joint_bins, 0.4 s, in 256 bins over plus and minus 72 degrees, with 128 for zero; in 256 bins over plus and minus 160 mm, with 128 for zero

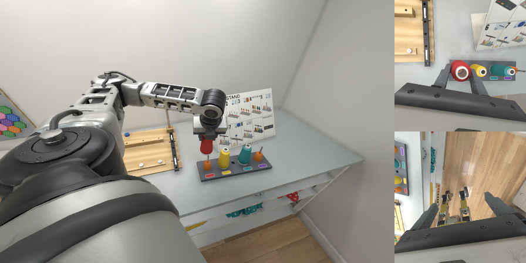R joints 125 42 -98 108 -60 97 -114, 374 -152 391, 0 0 -100, 0 -100 0, 110. L joints 84 74 -89 128 62 -94 105, 390 345 206, 26 32 -91, 77 -64 0, 43. Torso joints 447. Base. Head 49 38. Camera 97 65 552, 51 60 -62, 76 -65 0

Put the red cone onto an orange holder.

128 128 128 128 128 128 128 255 127 124 128 127 128 126 132 87 128 128 128 128 128 128
